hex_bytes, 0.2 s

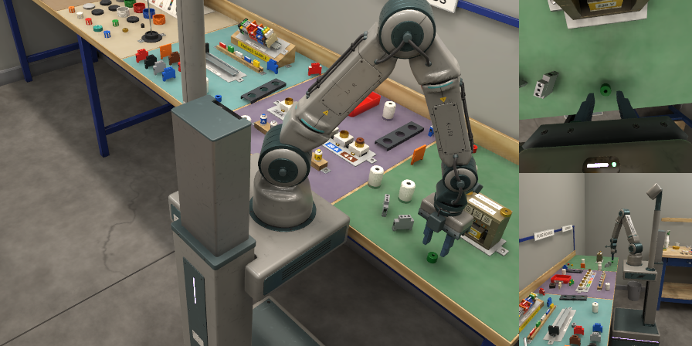R 451 915 897, 1 100 0, 63 -1 -78, 40. Base. Camera 968, 2 62 79, 100 -3 0

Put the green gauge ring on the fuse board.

8017F88C9800800800A20800800800
